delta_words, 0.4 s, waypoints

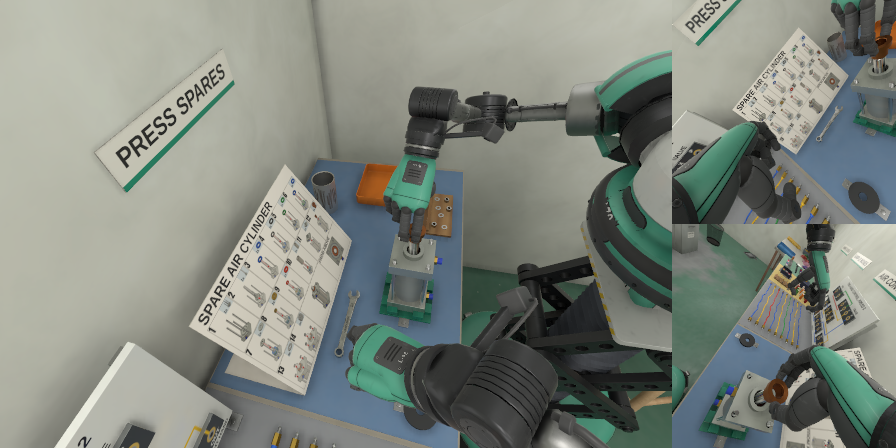R 103 469 400, 0 100 -1, -43 -1 -90, 28, tips 15 24 124, 24 68 125, 6 65 125, -10 43 56, -22 42 51. L 24 464 141, -1 100 0, 77 1 -64, 32, tips 16 -15 108, 16 -79 108, 6 -43 74, -10 -40 66, -21 -39 59. Base. Camera 729, -7 74 67, 100 10 0

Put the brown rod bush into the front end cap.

R down 25 away 1 close 15t501517496i498492498m500493498r500500500l501500500 L right 0t500500500i500500500m500500500r500500500l500500500 B500500500
